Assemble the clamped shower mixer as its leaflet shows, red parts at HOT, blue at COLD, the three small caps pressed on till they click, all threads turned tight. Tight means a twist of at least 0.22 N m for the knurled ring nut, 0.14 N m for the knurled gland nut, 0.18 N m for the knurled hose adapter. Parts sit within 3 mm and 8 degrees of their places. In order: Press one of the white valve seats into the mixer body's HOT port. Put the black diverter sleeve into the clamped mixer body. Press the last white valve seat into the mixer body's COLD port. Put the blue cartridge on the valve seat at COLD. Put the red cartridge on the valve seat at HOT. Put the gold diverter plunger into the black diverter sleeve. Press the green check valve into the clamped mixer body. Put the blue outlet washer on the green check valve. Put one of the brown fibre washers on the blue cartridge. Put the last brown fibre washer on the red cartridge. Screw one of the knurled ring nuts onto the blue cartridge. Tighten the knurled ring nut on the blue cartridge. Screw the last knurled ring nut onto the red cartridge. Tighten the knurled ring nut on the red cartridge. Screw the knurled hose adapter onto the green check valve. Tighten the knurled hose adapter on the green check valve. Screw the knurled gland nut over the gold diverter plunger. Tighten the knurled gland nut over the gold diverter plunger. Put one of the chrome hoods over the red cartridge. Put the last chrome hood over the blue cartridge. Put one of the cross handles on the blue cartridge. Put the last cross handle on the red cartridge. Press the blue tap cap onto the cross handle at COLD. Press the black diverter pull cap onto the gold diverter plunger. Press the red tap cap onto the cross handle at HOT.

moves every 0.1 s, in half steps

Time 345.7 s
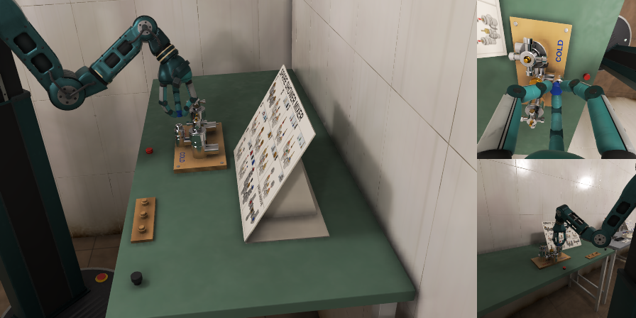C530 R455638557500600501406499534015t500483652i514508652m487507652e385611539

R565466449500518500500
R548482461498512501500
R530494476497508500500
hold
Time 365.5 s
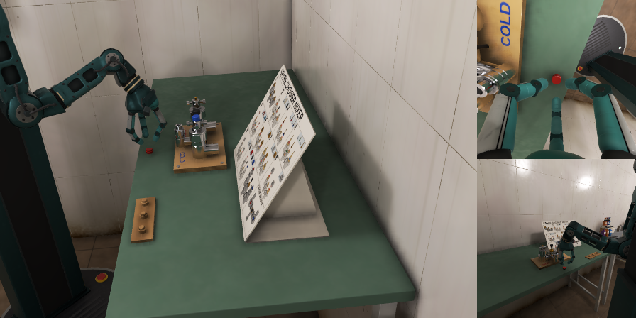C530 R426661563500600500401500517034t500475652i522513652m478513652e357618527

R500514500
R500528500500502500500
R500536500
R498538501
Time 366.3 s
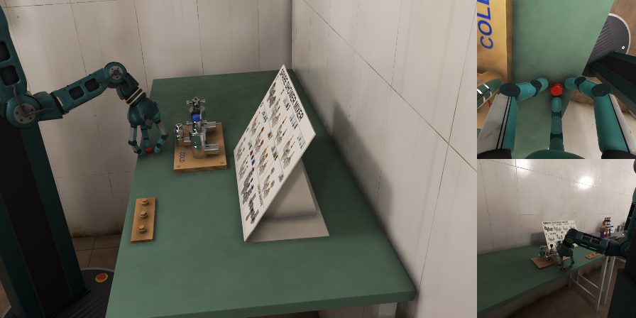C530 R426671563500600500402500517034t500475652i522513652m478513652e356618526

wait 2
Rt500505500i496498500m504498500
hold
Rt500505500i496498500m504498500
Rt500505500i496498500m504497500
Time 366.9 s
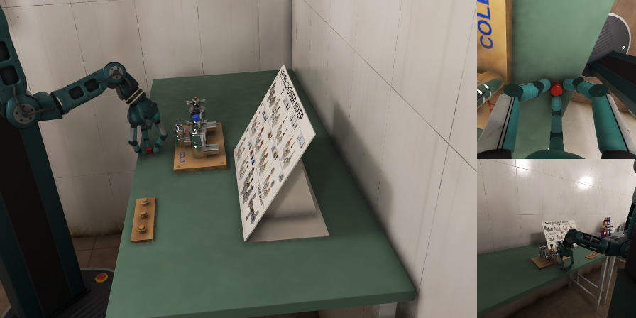C530 R426671563500600500402500517025t500480652i519511652m482511652e356618526

Rt500505500i496498500m504497500
Rt500505500i496498500m504497500
Rt500505500i496498500m505497500
Rt500503498i497498498m504498498
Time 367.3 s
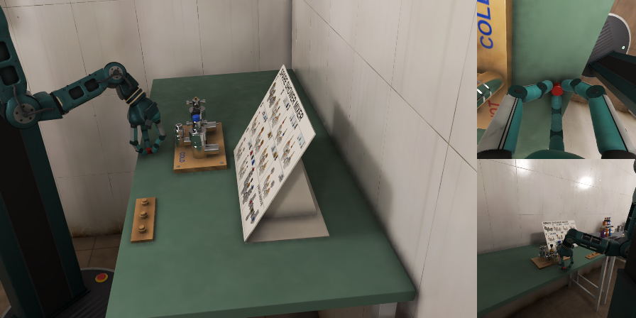C530 R426671563500600500402500517018t500484653i516509653m485509653e356618526

Rt500507496i490494495m510494494
Rt500511493i484491490m516491490
R503492500t500512493i484491490m516491490
R503476500t500512494
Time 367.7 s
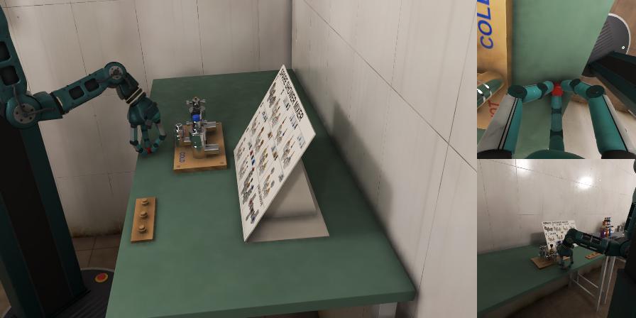C530 R426670563500600500402500517015t500485651i515508652m486508652e357618526

R512460506t500511495i485491491
R526446516
R544438528
R557434536500498500500
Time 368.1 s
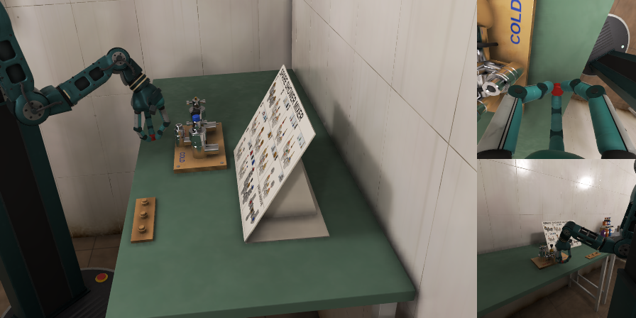C530 R431659566500600500402500517015t500485652i515508652m486508652e363618531

R565432540
R565432540
R565432540500498500500
R565432540
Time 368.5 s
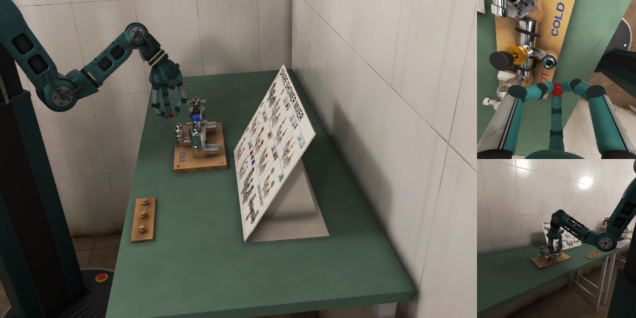C530 R444647574500600500401500516015t500485652i515508652m486508652e379613542

R566440541500498500500
R566450541
R560466536
R546482526
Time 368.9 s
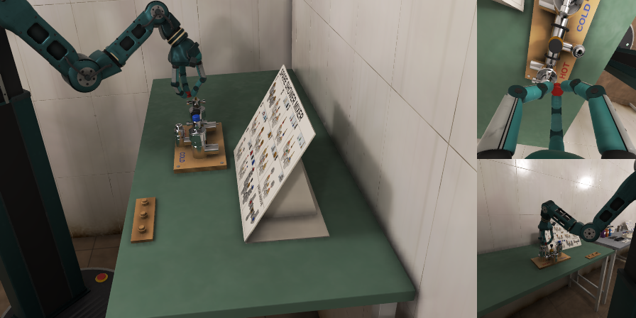C530 R459634584500600500401500515015t500485652i515508652m486508652e393604552

R527492518
R510496507
hold
hold
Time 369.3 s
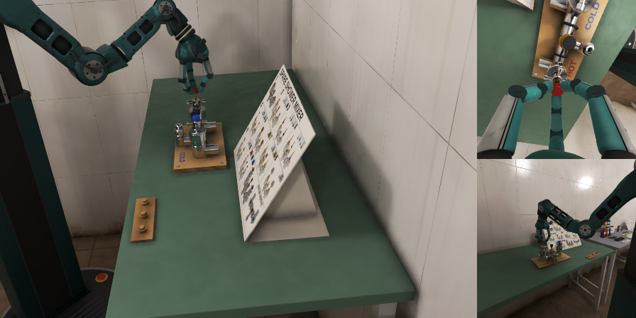C530 R463633586500600500401500515015t500485652i515508652m486508652e396601554

hold
R500506500503500500500
R502510499
R502514499
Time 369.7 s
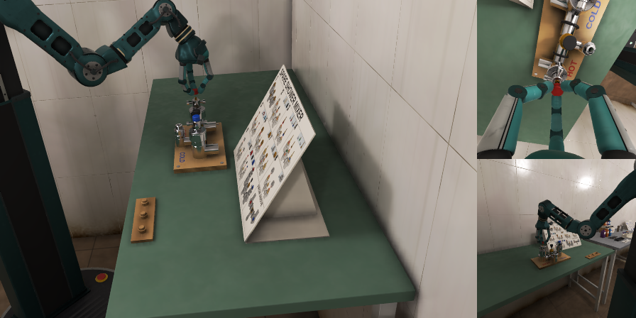C530 R463634586500600501401500515015t500485652i515508652m486508652e396602553

R500516500
R500514500
R500510500
R500508500
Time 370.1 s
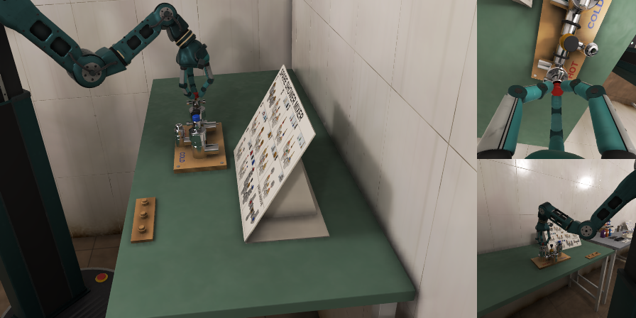C530 R463637586500600501401500515015t500485652i515508652m486508652e395603553

R500508500
hold
hold
hold
Rt500518490i476486484m524487483
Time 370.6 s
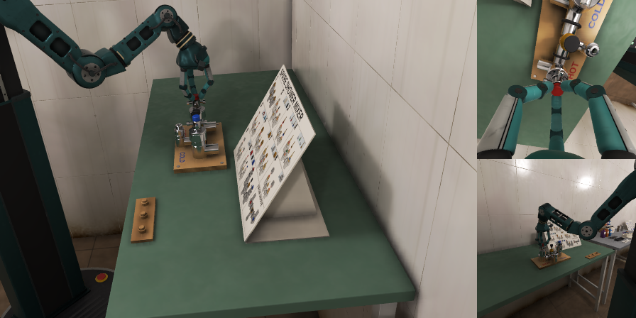C530 R463638586500600501401500515015t500485652i515508652m486508652e395603553

Rt500525484i468481474m533482474
Rt500526483i467481473m533482473
R500502500t500525484m533482473
R499508498m533482473
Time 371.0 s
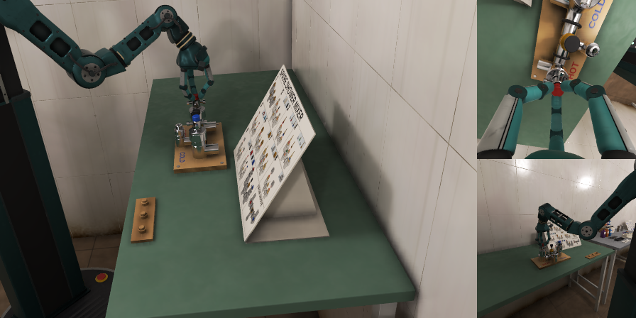C530 R463638586500600501401500515014t500487651i514508651m487508651e395603553

R499512498m533482473
R497514500
R497520500
hold
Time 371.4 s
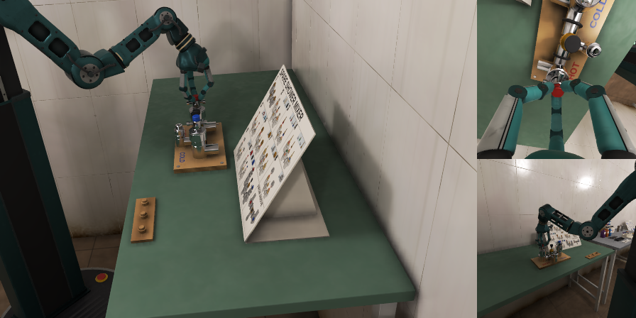C530 R463640586501600502401500515013t500487651i514508651m487508651e394603552

Ri467482475m533482474
Rm532483475
R499514498m532483475
Rt500524485m532483475
R499508498m533483475
R499500498m533483475
R500500500m533483474
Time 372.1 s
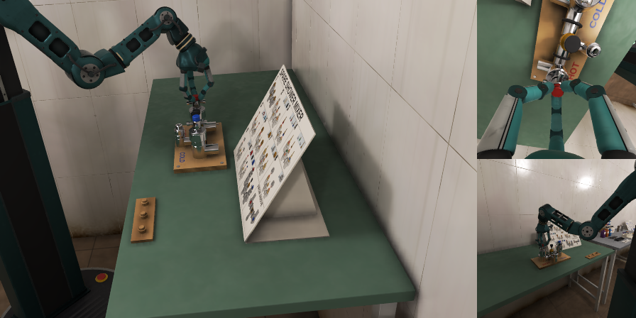C530 R463639586500600502401500515013t500487651i514508651m487508651e395603553

R500498500i467481474m533483474
Rm533483474
Rm533483474
Rm533483474
Rm533483474
Rt500519490i474485482m527486482
Rt500507497i490495495m510495495
R500502500t500499500i500500501m499500500
Ri501500500
Rt500498499i501501499m499501499
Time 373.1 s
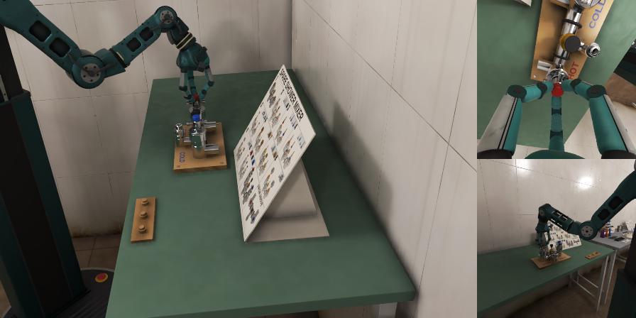C530 R463639586500600501401500515017t500485651i516509652m485509652e395603553

Rt500498499i501501499m499501499
Rt500496500i503502500m497502500
Rt500497500i503502500m497502500
hold
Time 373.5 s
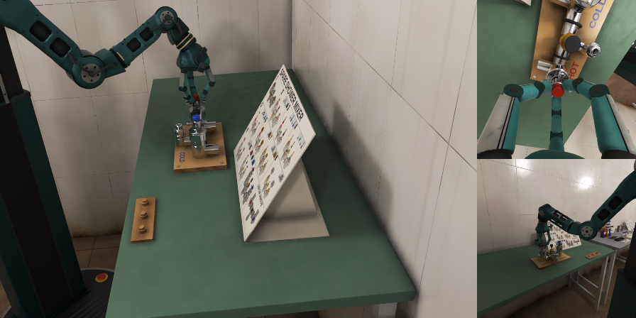C530 R463639586500600501401500515024t500481651i519511651m482510651e395603553

Rt500497501m498501501
Rt500497501i501500501
Rt500497501m498501501
Rt500498501
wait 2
R496486498t500499500
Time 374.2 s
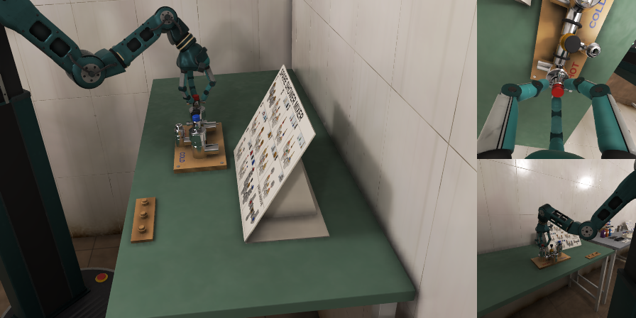C530 R463639586500600501401500515030t500477652i520512652m480512652e395603553

R492470496i501500500
R479464488
R462466478
R442474467498500501500
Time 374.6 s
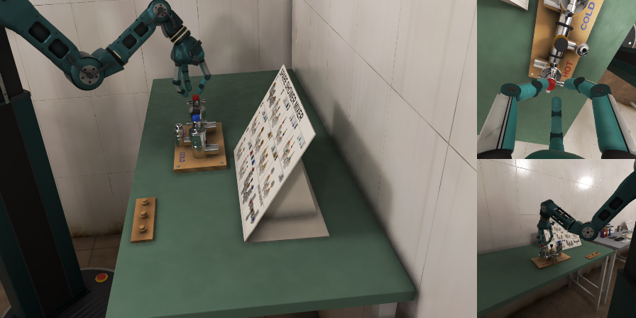C530 R459633583500600501401500515031t500476652i521512652m480512652e393604551

R429478462
R427482459
R433486461498500501500
R450490471
